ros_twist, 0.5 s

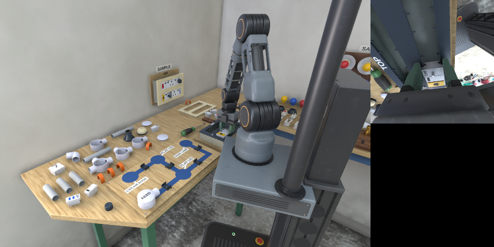R 192 -265 75, -1 0 -100, -92 39 1, 45. Base. Camera 100 751 626, 27 -84 -46, -95 -30 0

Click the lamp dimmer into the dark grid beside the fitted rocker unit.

twist: {linear: {x: -0.001, y: 0.000, z: -0.040}, angular: {x: -0.01, y: -0.02, z: 0.00}}
gripper: {position: 0.032}
cmd_vel: {linear: {x: 0.000, y: 0.000}, angular: {z: 0.000}}
